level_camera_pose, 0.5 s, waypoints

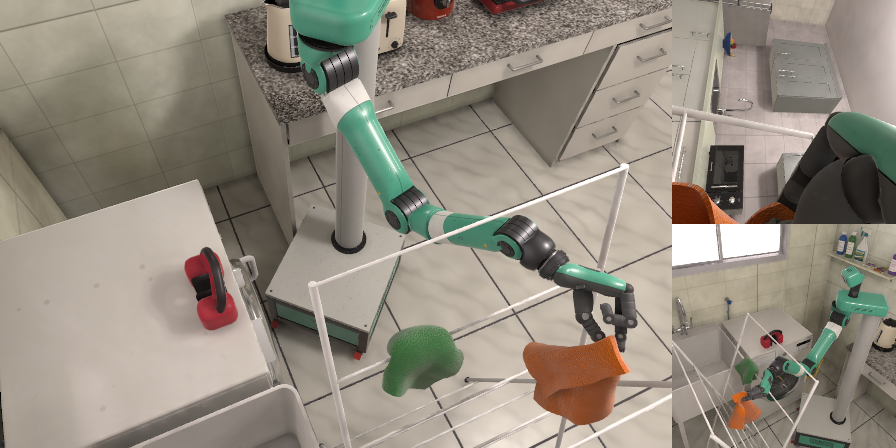R 533 947 371, 17 34 -93, 91 -41 2, 0, tips 29 39 153, 26 61 154, 9 56 79. Camera 2288, 0 83 56, 100 0 0
R633737343517534407591459502000t500500500i500500500m500500500

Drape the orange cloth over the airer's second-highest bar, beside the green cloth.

R633737343517533407591459502000t496533487i506469484
